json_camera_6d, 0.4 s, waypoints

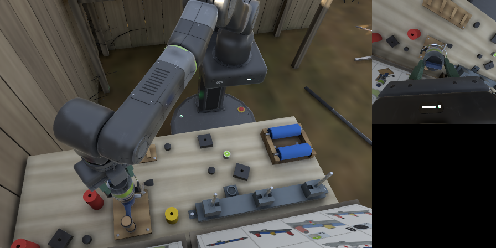R -155 128 584, -1 55 83, 76 -54 37, 52. Camera 750, 1 -55 -83
{"arm": {"position": [-0.155, 0.128, 0.584], "rotation": [-0.655, -0.632, 0.415, 0.756, -0.542, 0.368], "gripper": 0.052}}

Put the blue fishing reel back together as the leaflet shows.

{"arm": {"position": [-0.155, 0.128, 0.584], "rotation": [-1.000, -0.017, 0.005, 0.016, -0.830, 0.557], "gripper": 0.052}}
